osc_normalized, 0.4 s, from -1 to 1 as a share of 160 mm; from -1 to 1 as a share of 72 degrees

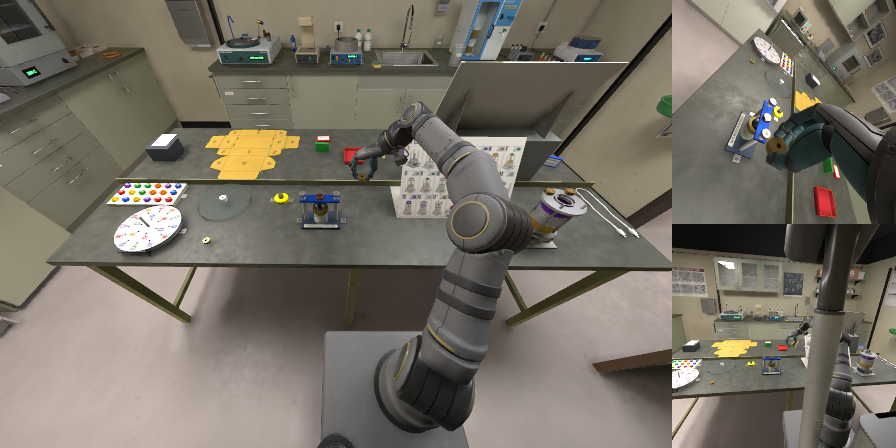R 571 79 257, 2 4 -100, 34 94 5, 21, tips 13 22 105, 20 56 106, 5 56 105. Base. Head 0 50. Camera 17 159 687, 64 0 -77, 0 -100 0

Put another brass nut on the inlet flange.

[-0.001, -0.001, 0.000, 0.000, 0.000, 0.000, 0.85, 0.000, 0.000, 0.000, 0.000, 0.000, 0.000, 0.000, 0.000, 0.000, -0.020, -0.747, 0.001, 0.000, 0.000]
